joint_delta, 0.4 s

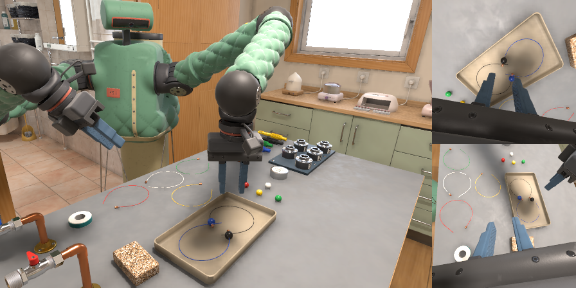R joints 85 4 -62 63 -71 92 90, 857 227 236, -35 57 -75, 54 77 34, 30. L joints -49 135 34 83 122 -73 25, 866 487 147, -2 0 -100, 11 -99 0, 32. Torso joints 514. Camera 1426 464 459, -94 -3 -35, -4 100 4

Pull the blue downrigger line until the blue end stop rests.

R500500500501500500501500 L501500500499501497500500
